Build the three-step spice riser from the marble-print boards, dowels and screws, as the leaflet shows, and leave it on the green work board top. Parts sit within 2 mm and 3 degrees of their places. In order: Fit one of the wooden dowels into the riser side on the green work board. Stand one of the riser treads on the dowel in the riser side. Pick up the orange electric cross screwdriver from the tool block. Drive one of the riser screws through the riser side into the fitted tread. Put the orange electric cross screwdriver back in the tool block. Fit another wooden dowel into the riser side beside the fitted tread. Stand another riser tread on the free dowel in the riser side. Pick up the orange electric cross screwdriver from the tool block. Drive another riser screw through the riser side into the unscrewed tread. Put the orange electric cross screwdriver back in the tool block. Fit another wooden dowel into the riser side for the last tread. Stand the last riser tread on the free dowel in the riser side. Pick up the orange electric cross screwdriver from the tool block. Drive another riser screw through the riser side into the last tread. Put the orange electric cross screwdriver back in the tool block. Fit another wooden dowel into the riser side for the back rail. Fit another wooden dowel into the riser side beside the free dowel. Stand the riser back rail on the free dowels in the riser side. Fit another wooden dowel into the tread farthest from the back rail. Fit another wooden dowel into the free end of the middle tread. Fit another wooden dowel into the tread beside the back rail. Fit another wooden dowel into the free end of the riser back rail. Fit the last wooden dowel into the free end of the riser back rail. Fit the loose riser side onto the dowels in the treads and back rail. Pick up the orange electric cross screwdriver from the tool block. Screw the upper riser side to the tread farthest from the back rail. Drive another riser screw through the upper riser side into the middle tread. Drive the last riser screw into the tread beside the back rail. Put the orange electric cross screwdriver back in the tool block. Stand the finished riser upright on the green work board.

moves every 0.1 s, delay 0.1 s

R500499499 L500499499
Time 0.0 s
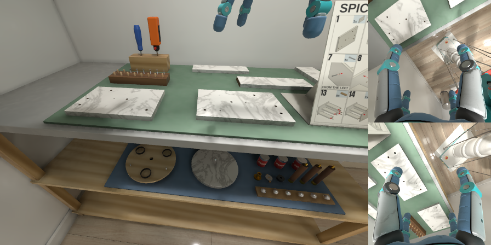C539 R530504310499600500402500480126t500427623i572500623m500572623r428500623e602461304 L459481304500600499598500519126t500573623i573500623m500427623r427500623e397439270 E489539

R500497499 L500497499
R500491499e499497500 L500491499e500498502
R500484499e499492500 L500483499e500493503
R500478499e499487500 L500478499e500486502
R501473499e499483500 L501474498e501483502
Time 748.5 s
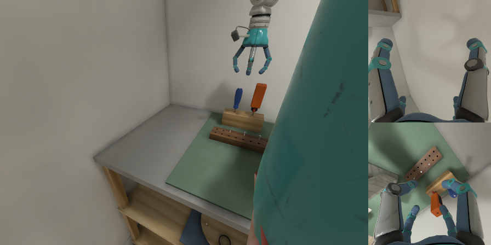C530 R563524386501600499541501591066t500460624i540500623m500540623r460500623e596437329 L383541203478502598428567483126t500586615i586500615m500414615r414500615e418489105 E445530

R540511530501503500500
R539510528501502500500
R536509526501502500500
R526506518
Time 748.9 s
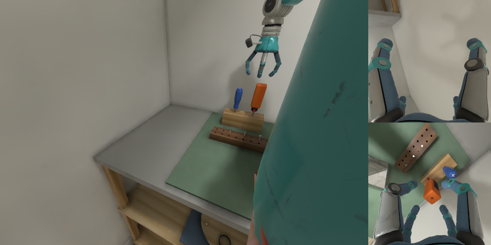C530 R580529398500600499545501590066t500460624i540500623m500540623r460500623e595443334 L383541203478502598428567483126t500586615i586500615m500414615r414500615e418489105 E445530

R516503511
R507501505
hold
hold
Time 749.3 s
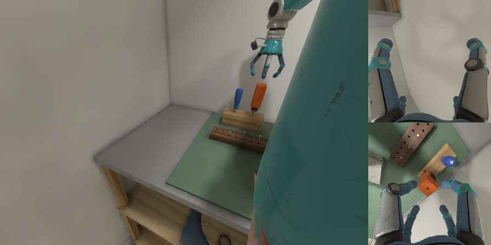C530 R586531403500600500545500589066t500460624i540500623m500540623r460500623e594447337 L383541203478502598428567483126t500586615i586500615m500414615r414500615e418489105 E445530

hold
hold
R500501499500501500500e499496502
R501505499
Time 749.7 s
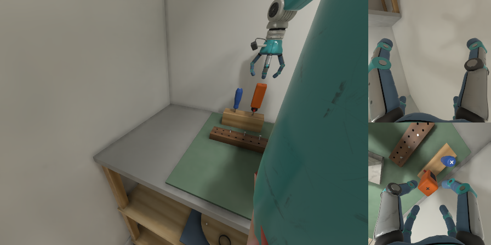C530 R586531403500600500545500589066t500460624i540500623m500540623r460500623e594447337 L383541203478502598428567483126t500586615i586500615m500414615r414500615e418489105 E445530

R501512499
R501520498
R502523498501501500500
R501526499
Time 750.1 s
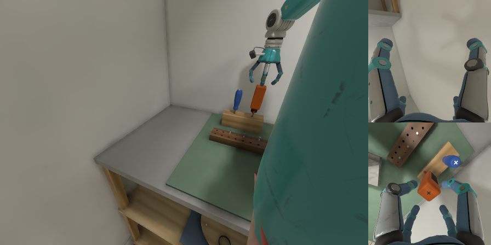C530 R587539402500600500546500589066t500460624i540500623m500540623r460500623e593449338 L383542203478502598428567483126t500586615i586500615m500414615r414500615e418490105 E445530

R500529499
R501531500
R501530501
R501526500
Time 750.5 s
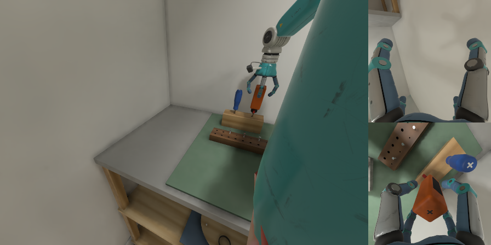C530 R587552402500600500547500588066t500460624i540500623m500540623r460500623e592456341 L383542203478502598428567483126t500586615i586500615m500414615r414500615e418490105 E445530

R500518499
R500510500
R500504500
hold
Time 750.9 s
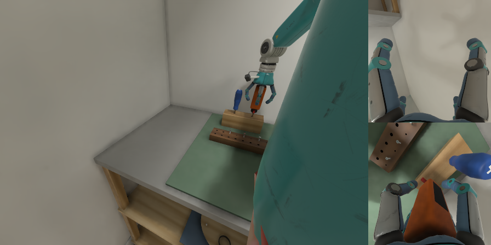C530 R587560402500600500547500588066t500460624i540500623m500540623r460500623e591461344 L383542203478502598428567483126t500586615i586500615m500414615r414500615e418490105 E445530

hold
hold
R501500500
R501502500
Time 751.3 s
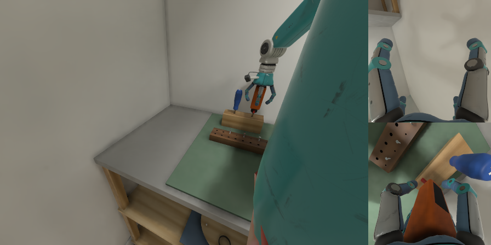C530 R587560402500600501547500588066t500460624i540500623m500540623r460500623e591462344 L383542203478502598428567483126t500586615i586500615m500414615r414500615e418490105 E445530

R500504500
R500505500
R501505500
R501505500
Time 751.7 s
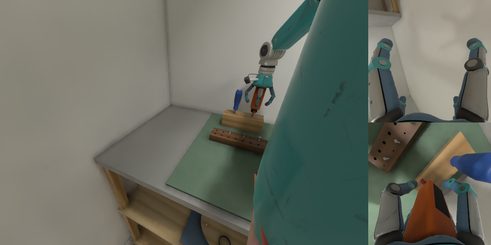C530 R587562402500600501547499588066t500460624i540500623m500540623r460500623e590463344 L383542203478502598428567483126t500586615i586500615m500414615r414500615e418490105 E445530

R500499499
hold
hold
hold
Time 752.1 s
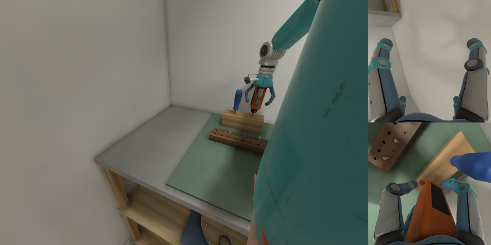C530 R587562402500600501547500588066t500460624i540500623m500540623r460500623e590463344 L383542203478502598428567483126t500586615i586500615m500414615r414500615e418490105 E445530

hold
hold
Rt500505500i495500500m500495500r504500500
Rr505500500
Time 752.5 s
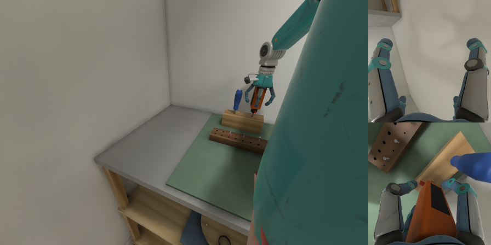C530 R587562402500600501547500588066t500460624i540500623m500540623r460500623e590463344 L383542203478502598428567483126t500586615i586500615m500414615r414500615e418490105 E445530

Rt500506500i495500500m500494500r505500500
Rt500506500i494500500m500494500r505500500
Rt500506500i494500500m500494500r505500500
Rt500506500i494500500m500494500r505500500
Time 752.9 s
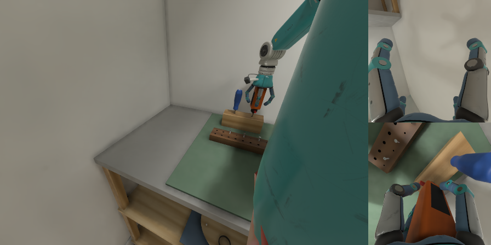C530 R587562402500600501547500588052t500468624i534500624m500533624r466500623e590463344 L383542203478502598428567483126t500586615i586500615m500414615r414500615e418490105 E445530

Rt500506500i494500500m500494500r505500500
Rt500506500i494500500m500494500r505500500
Rt500506500i499500500m500499500r505500500
Rt500501499r505500500
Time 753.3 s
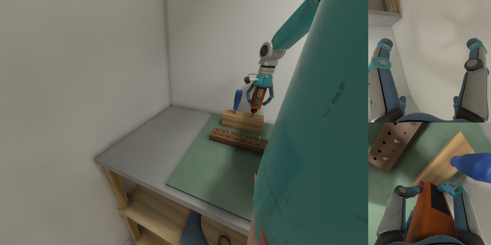C530 R587562402500600501547499588041t500474624i529500624m500528624r471500623e590463344 L383542203478502598428567483126t500586615i586500615m500414615r414500615e418490105 E445530

Rr505500500
Rt500500499i499500499m500499499r505500500
Rt500502500i497500499m500497499r501500500
Rt500518493i474500489m500474489r523500489
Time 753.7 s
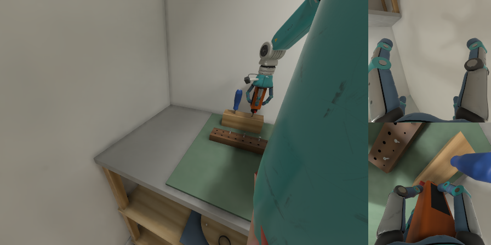C530 R587562402500600501547500588042t500474623i530500624m500529624r475500624e590463344 L383542203478502598428567483126t500586615i586500615m500414615r414500615e418490105 E445530

Rt500532480i456500470m500456470r541500469
Rt500539469i450500453m500450453r548500452
R501498500r547500453
R501493500i451500454m500451454r546500454
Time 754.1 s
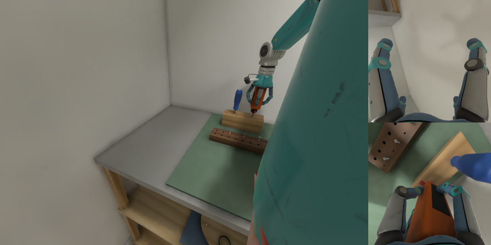C530 R587562402500600500547500588036t500477622i527500623m500526623r477500622e590463344 L383542203478502598428567483126t500586615i586500615m500414615r414500615e418490105 E445530

R501485500t500537471i451500455
R500473499
R500463499
R500460499
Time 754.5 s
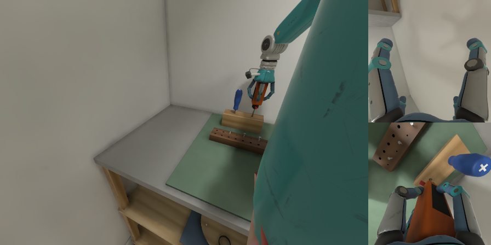C530 R587554401500600500547500588036t500477622i527500623m500526623r477500622e591459343 L383542203478502598428567483126t500586615i586500615m500414615r414500615e418490105 E445530

R500462500
R500469500
R500477500
R500487499
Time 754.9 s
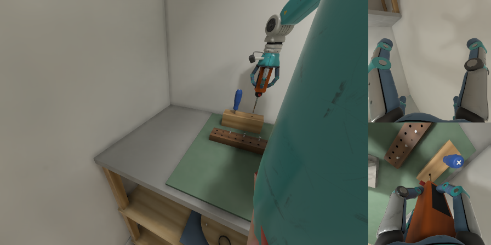C530 R587540402500600501547499588036t500477622i527500623m500526623r477500622e593450339 L383542203478502598428567483126t500586615i586500615m500414615r414500615e418490105 E445530

hold
hold
hold
R500499494500499500500
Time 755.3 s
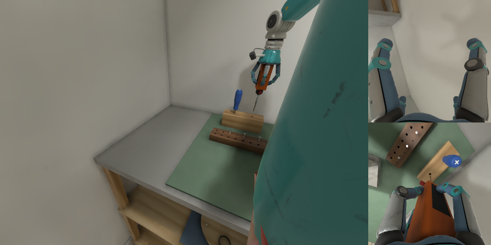C530 R587539402500600501547500588036t500477622i527500623m500526623r477500622e593449338 L383542203478502598428567483126t500586615i586500615m500414615r414500615e418490105 E445530

R499500487500497500500
R497501475500494499500
R495503465500491499500
R493505454499489500500
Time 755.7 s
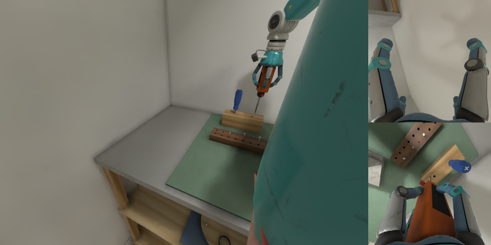C530 R586540394501600500541499591036t500477622i527500623m500526623r477500622e594445336 L383542203478502598428567483126t500586615i586500615m500414615r414500615e418490105 E445530

R493506449499488500500
R493506451500488500500
R494504459500490500500
R496502472499493500500
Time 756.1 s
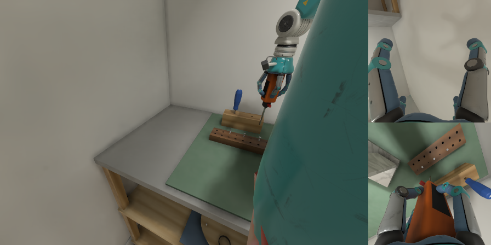C530 R582543374500600501524499597036t500477622i527500623m500526623r478500622e595435328 L383542203478502598428567483126t500586615i586500615m500414615r414500615e418490105 E445530

R497501483499495500500
R498500492
hold
hold
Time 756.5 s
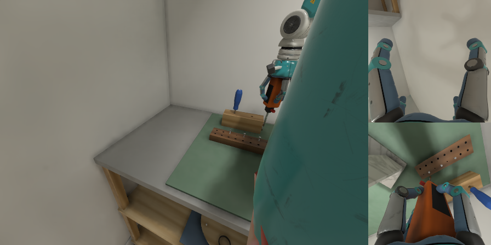C530 R581544367501600500519500598036t500477622i527500623m500526623r477500622e595432326 L383542203478502598428567483126t500586615i586500615m500414615r414500615e418490105 E445530

hold
hold
R500500499
R500503497
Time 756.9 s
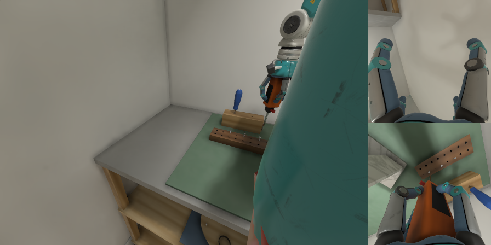C530 R581544367501600500519500598036t500477622i527500623m500526623r477500622e595432326 L383542203478502598428567483126t500586615i586500615m500414615r414500615e418490105 E445530

R499507495
R499510494501500500500
R498511496
R499510497
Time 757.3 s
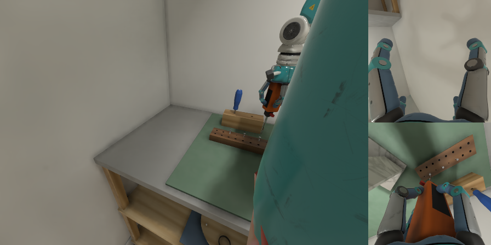C530 R581549365501600500519499598036t500477622i527500623m500526623r477500622e595433327 L383542203478502598428567483126t500586615i586500615m500414615r414500615e418490105 E445530

R500509498
R500506499
R500506499
R501507500
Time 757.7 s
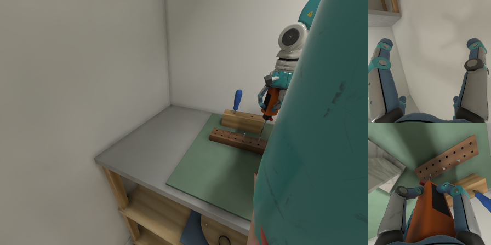C530 R581551365500600501519499598036t500477622i527500622m500526623r478500622e594435330 L383543203478502598428567483126t500586615i586500615m500414615r414500615e418490106 E445530

hold
hold
hold
hold
